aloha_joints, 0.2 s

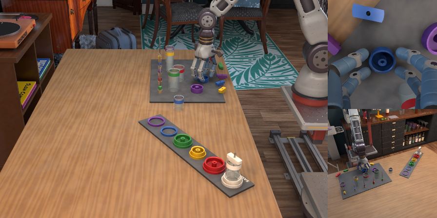R joints 8 20 119 0 40 -57, 761 -64 36, 1 0 -100, 66 75 0, 43, tips 18 -29 146, 18 30 146, -18 30 147, -18 -29 146. Torso joints 344. Base. Camera 943 1577 772, -1 -88 -48, -100 0 1
[0.136, 0.357, 2.081, -0.006, 0.694, -0.987, 0.34, 0.018, -0.029, 0.146, 0.018, 0.030, 0.146, -0.018, 0.030, 0.147, -0.018, -0.029, 0.146, 0.344, 0.000, 0.000, 0.000]

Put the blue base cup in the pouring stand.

[0.136, 0.364, 2.085, -0.006, 0.684, -0.986, 0.27, 0.018, -0.024, 0.146, 0.018, 0.025, 0.146, -0.018, 0.025, 0.147, -0.018, -0.024, 0.146, 0.344, 0.000, 0.000, 0.000]
